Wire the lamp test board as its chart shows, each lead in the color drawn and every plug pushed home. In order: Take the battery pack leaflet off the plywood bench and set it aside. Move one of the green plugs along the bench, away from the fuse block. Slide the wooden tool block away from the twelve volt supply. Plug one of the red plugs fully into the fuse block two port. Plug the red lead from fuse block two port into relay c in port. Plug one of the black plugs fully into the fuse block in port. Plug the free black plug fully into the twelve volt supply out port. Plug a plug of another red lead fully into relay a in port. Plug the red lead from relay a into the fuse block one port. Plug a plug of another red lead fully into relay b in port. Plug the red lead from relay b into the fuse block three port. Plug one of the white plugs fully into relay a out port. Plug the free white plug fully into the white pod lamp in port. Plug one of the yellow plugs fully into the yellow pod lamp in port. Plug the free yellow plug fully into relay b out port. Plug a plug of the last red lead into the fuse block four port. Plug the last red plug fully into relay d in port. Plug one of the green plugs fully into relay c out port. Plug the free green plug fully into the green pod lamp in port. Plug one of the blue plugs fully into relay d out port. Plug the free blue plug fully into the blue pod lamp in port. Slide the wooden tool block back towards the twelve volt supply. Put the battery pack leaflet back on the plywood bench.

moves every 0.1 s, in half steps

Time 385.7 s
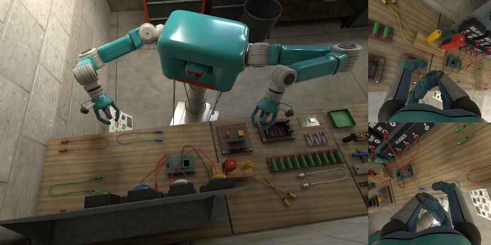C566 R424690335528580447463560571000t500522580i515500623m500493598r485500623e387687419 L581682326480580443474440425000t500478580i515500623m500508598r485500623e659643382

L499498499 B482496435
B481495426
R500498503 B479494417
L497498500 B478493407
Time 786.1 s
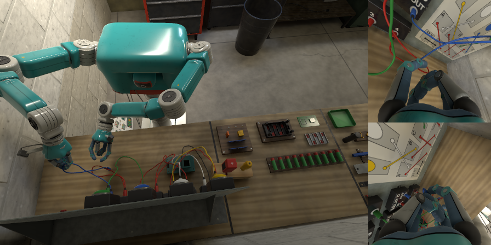C566 R392677283490586450519551584000t500522580i505500621m500492598r495500622e344636358 L410705297479539410492408462000t500478580i515500623m500508597r485500623e491665342

hold
hold
hold
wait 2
L506502491e497496500
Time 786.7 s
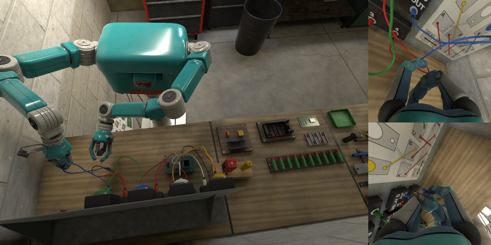C566 R392677283490586450519551584000t500522580i505500621m500493598r495500622e344636358 L410705297479539410492408462000t500478580i515500623m500507598r485500623e491665342

Re503492503 L510508481e503490500
L512510476e506496497
L511510474e507506496
L505512474499500499500e501510499
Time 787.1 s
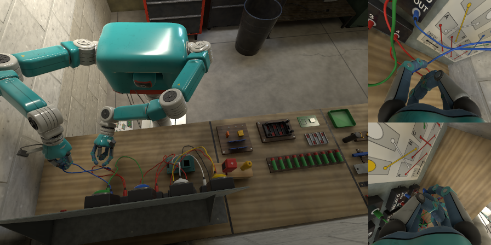C566 R392677283490586450519552584000t500522580i505500621m500492598r495500622e344635359 L412707293479539410492408462000t500478580i515500623m500508598r485500623e492664342

L498512476
L494508480
Re499500501 L494506483e497522500
L498502490
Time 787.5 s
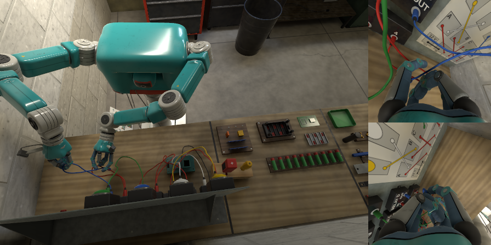C566 R392677283490586450519551584000t500522580i505500621m500492598r495500622e344635359 L412709287480539410491408462000t500478580i515500623m500507598r485500623e491667342

L500500497
hold
hold
Li490500499r510500499
Li488500497r512500498
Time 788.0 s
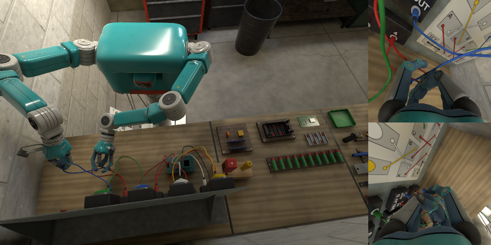C566 R392677283490586450519551584000t500522580i505500621m500492598r495500622e344635359 L412710286480539410491408462000t500478580i514500623m500508598r486500623e491668342

Li488500497r512500497
hold
hold
hold
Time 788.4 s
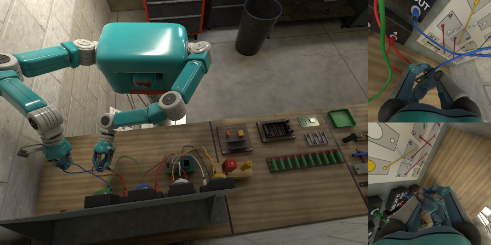C566 R392677283490586450519551584000t500522580i505500621m500492598r495500622e344635359 L411710286479539410491408462000t500478580i505500621m500507598r495500621e491668342

hold
Li497500498r503500498
hold
hold
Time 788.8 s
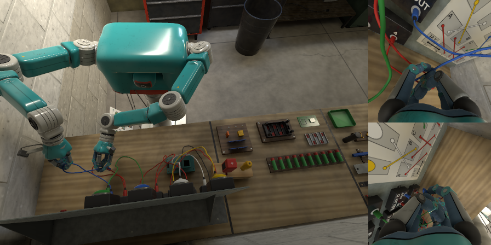C566 R392677283490586450519551584000t500522580i505500621m500493598r495500622e344635359 L412710286480539410491408462000t500478580i505500622m500507598r495500621e491668342

L493496513503508500500
L486496523504516499500
L479494533506522497500
L474496539506526497500
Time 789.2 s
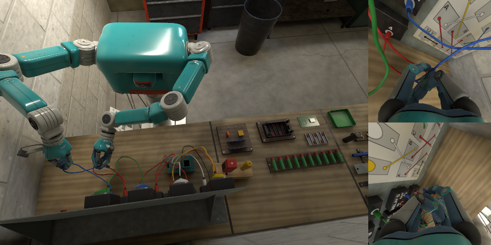C566 R392677283490586450519551584000t500522580i505500621m500492598r495500622e344635359 L409710290471542414486409461000t500478580i505500622m500508597r495500621e493667341

L472496540507528499500
L474496539508528497500
L472496537506530497500
L469498534506530497500
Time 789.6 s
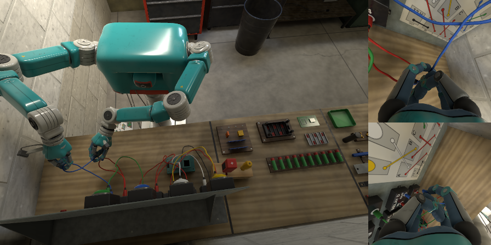C566 R392677283490586450519551584000t500522580i505500621m500493598r495500622e344635359 L402710298455547424476411460000t500478580i505500622m500507598r495500621e496665340

L468500533506530497500
L466498532503528497500
L464500529501528499500
L464500526501528499500e493492504
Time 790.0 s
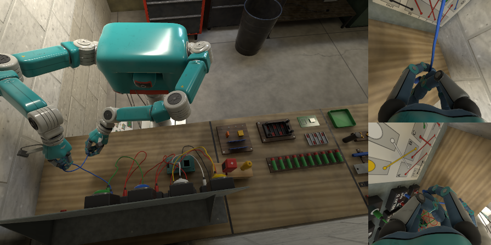C566 R392677283490586450519551584000t500522580i505500621m500492598r495500622e344635359 L394710305441550436466413464000t500478580i505500622m500508598r495500621e496665340

L466502523503526497500
L471500522501524499500
L478500517501520499500
L486500511501512499500
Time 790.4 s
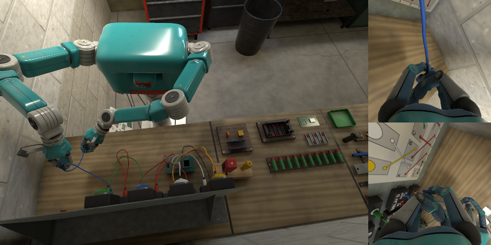C566 R392677283490586450519551584000t500522580i505500621m500492597r495500622e344635359 L388711309432551447460414469000t500478580i505500622m500508598r495500621e494663341

L492498506500506500500
hold
hold
hold
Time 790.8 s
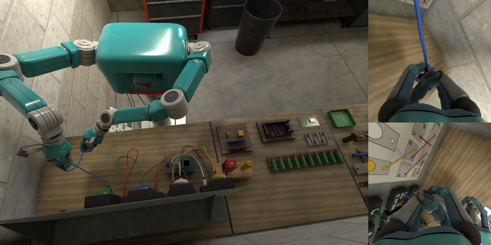C566 R392677283490586450519551584000t500522580i505500621m500493598r495500622e344635359 L387711310430551451458414470000t500478580i505500622m500507598r495500621e493663341

hold
hold
hold
hold
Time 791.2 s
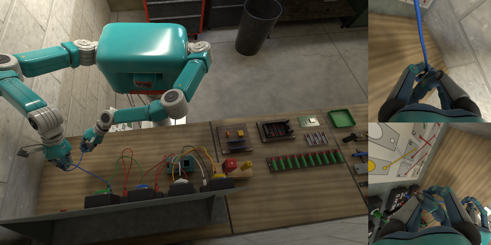C566 R392677283490586450519551584000t500522580i505500621m500492598r495500622e344635359 L387711310430551451458414470000t500478580i505500622m500508597r495500621e493663341

hold
hold
hold
hold
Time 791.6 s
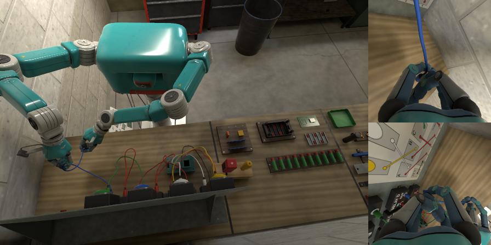C566 R392677283490586450519551584000t500522580i505500621m500493598r495500622e344635359 L387711310430551450458414470000t500478580i505500622m500507598r495500621e493663341

hold
hold
Ri508500502m500492496r493500502
Ri509500500m500491489r491500500
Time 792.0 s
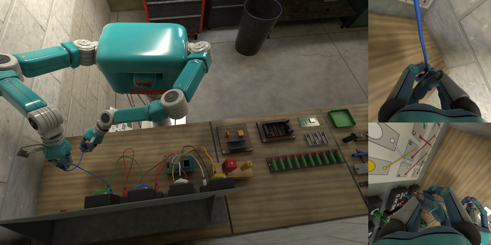C566 R392677283490586450519551584000t500522580i506500622m500493599r494500622e344635359 L387711310430551450458414470000t500478580i505500622m500508598r495500621e493663341

Ri509500500r491500500
Ri510500500r491500500
Ri512500501r489500500
Ri513500502r488500501
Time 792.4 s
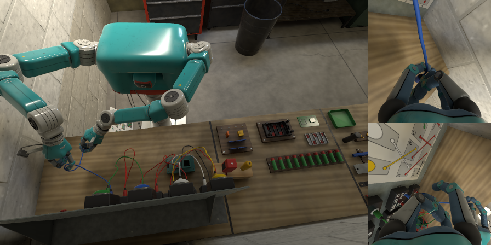C566 R392677283490586450519551584000t500522580i516500622m500492598r484500622e344635359 L387711310430551450458414470000t500478580i505500622m500508598r495500621e493663341

Ri512500501r487500501
Rr491500501
hold
hold
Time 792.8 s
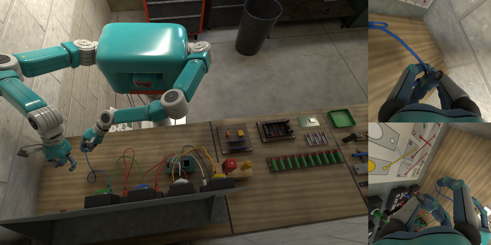C566 R392677283490586450519551584000t500522580i529500623m500493598r471500623e344635359 L387711310430551450458414470000t500478580i505500622m500507598r495500621e493663341

hold
hold
hold
hold
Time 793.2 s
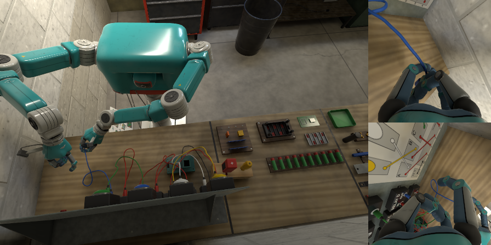C566 R392677283490586450519551584000t500522580i529500623m500492598r470500623e344635359 L387711310430551450458414470000t500478580i505500622m500508597r495500621e493663341

hold
hold
hold
hold
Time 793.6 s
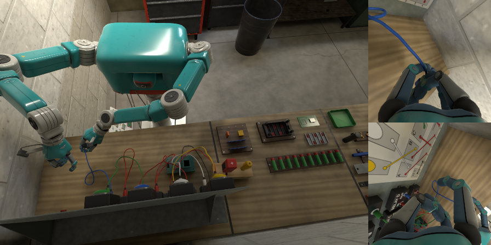C566 R392677283490586450519551584000t500522580i529500623m500493598r470500623e344635359 L387711310430551450458414470000t500478580i505500622m500507598r495500621e493663341

hold
hold
hold
hold
